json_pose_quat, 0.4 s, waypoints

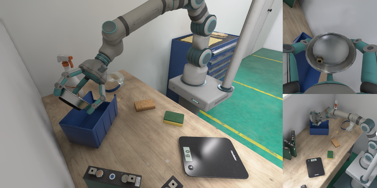R 780 21 209, 80 29 -52, 54 -72 43, 127, tips 0 -72 179, 60 37 179, -66 38 179. Camera 809 524 546, -45 -67 -59, -82 57 -2
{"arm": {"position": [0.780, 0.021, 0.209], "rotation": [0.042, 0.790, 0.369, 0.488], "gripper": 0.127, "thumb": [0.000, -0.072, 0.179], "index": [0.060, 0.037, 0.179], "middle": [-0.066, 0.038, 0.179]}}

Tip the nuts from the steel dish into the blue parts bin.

{"arm": {"position": [0.782, 0.021, 0.216], "rotation": [0.049, 0.733, 0.342, 0.586], "gripper": 0.112, "thumb": [-0.001, -0.064, 0.180], "index": [0.040, 0.031, 0.178], "middle": [-0.042, 0.027, 0.177]}}
